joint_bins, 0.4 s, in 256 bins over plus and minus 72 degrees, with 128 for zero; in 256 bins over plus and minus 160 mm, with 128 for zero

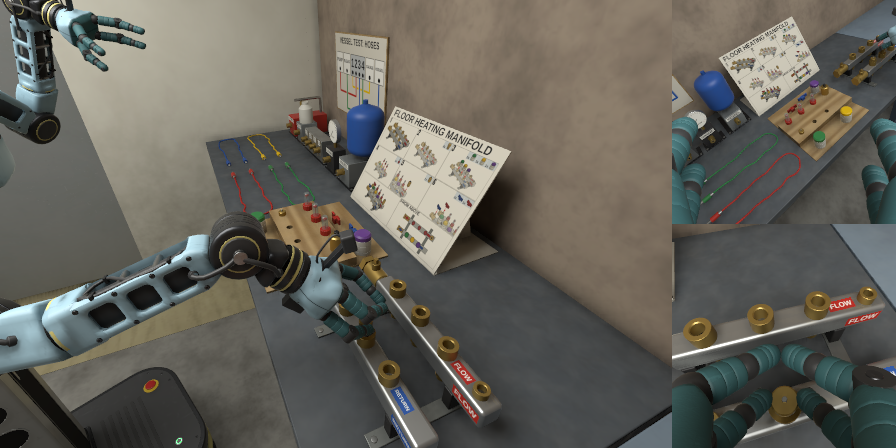R joints -18 29 36 107 23 -58 107, 430 -605 131, 61 -44 -66, -58 -81 0, 0, tips 19 -10 129, 19 6 128, -19 16 131, -19 -16 131. L joints 26 40 14 142 -93 89 -102, 398 155 449, 54 -72 -44, -84 -49 -24, 112, tips 19 66 131, 19 -66 131, -19 -66 131, -19 66 131. Torso joints 764. Base. Camera 159 -838 514, 56 63 -54, 73 -68 -4

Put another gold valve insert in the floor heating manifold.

128 127 127 126 127 131 127 0 128 128 128 128 128 128 128 128 128 128 128 128 128 128 128 128 128 128 128 255 128 128 128 128 128 128 128 128 128 128 128 128 128 128 128 128
